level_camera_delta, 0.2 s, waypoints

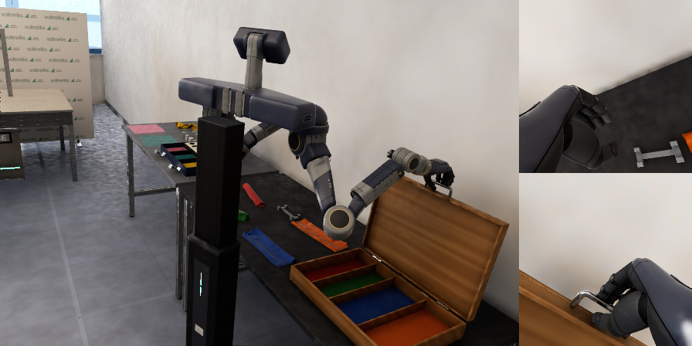R 669 502 1362, 47 84 26, 74 -54 41, 13, tips 14 28 126, 21 56 126, 4 56 125, -13 55 121, -28 58 110. L 256 636 1971, -5 100 -8, -70 -9 -71, 28, tips 15 -25 124, 21 -69 125, 4 -68 125, -12 -69 122, -28 -71 109. Base. Camera 1799, 3 35 94, 100 -8 0

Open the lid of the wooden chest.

R500503499500500500516t498483500i500500499m500500500r500501501l500500500 L500500500500500500500t500500500i500500500m500500500r499500500l500501500 B500500500
